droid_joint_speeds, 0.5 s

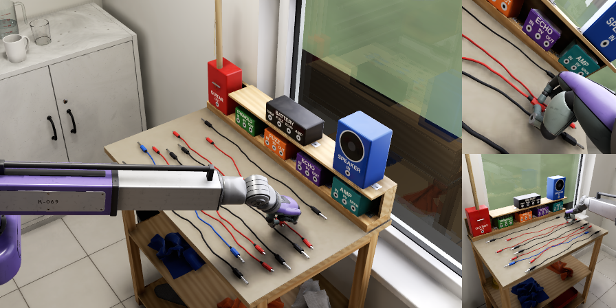R joints 5 80 233 22 -48 -34, 848 -8 854, -1 3 -100, 95 32 0, 0, tips 20 36 105, 19 54 104, 7 33 72, -8 29 65, -17 31 57. Torso joints 683. Base. Camera 362 -1156 2053, 22 76 -61, 96 -28 0

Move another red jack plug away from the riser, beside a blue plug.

[0.05, 0.12, -0.137, -0.02, -0.12, 0.02, 1.00, 0.000, 0.002, -0.002, 0.000, 0.000, 0.000, 0.000, 0.000, 0.000, 0.000, 0.000, 0.000, 0.000, 0.000, 0.000, 0.000, 0.000, 0.000, 0.000]
